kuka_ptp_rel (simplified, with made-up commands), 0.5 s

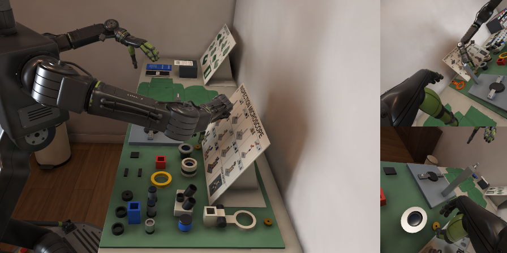R joints 67 46 -82 63 117 -60 -73, 545 -264 74, -2 1 -100, 25 97 1, 35, tips 15 22 125, 23 71 126, 6 72 125, -10 40 66, -21 40 59. L joints 62 35 -46 66 114 -65 -63, 601 126 256, 13 -48 -87, -23 83 -50, 96, tips 15 12 123, 21 -106 124, 4 -106 125, -13 -107 122, -28 -104 102. Torso joints 440. Base. Camera -244 -915 778, 63 55 -54, 69 -73 6

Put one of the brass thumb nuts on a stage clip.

R: PTP_REL {A1 -1.76, A2 -2.00, A3 0.78, A4 -4.27, A5 0.51, A6 -0.07, A7 -3.18}
R: GRIP(35.0)
L: PTP_REL {A1 -0.12, A2 -0.22, A3 0.11, A4 0.03, A5 0.02, A6 0.12, A7 -0.05}
